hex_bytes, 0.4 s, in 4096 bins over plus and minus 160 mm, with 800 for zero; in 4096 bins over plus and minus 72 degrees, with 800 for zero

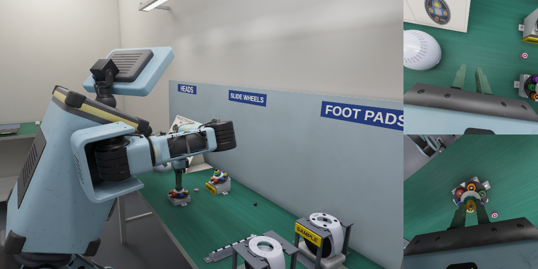R -99 497 1075, 0 100 0, -23 0 97, 23. L -195 484 1296, 45 87 21, 43 0 -90, 23. Base. Camera 578, 0 24 97, 100 -1 0

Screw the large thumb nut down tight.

808805804803807D51FFF800800800800800800CAF800800800
